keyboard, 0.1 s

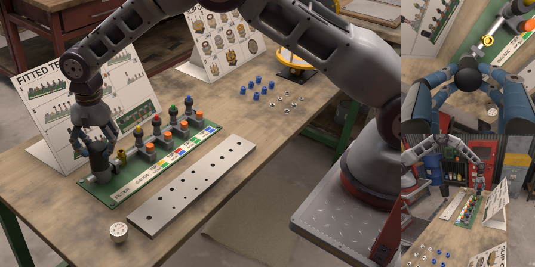R -249 658 785, 1 100 0, 100 -1 -2, 33, tips 19 -24 146, 18 25 146, -18 25 146, -18 -24 146. Base. Camera 1576, 2 61 79, 100 -3 0

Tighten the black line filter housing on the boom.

> q1 index 0 1 0
